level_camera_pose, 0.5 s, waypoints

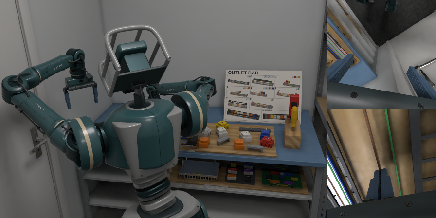R -85 782 1698, 0 100 0, 24 0 97, 2. L -383 520 1401, 0 100 0, -87 0 -49, 110. Base. Camera 836, -2 38 93, 100 6 0
R479696674500600500524500597002 L404630600500600500413500451110 B500500500

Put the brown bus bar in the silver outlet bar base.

R473689651500600500524501597000
